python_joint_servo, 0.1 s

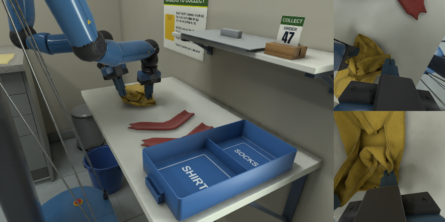R joints -32 16 69 7 -81 -59, 467 53 850, 1 14 -99, 100 0 1, 3. L joints -31 -17 112 6 -79 -50, 340 37 893, 20 -23 -95, -97 -19 -15, 2. Torso joints 806. Base. Camera 73 -860 1257, 43 79 -44, 88 -47 1
right.servo_j([-0.553, 0.284, 1.211, 0.117, -1.407, -1.030])
right.gripper.move(0.003)
left.servo_j([-0.535, -0.293, 1.959, 0.098, -1.374, -0.866])
left.gripper.move(0.002)
torso.move(0.806)
base.move(0.000, 0.000, 0.000)

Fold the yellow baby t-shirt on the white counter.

right.servo_j([-0.549, 0.275, 1.253, 0.108, -1.418, -1.032])
right.gripper.move(0.001)
left.servo_j([-0.539, -0.293, 1.958, 0.098, -1.374, -0.864])
left.gripper.move(0.000)
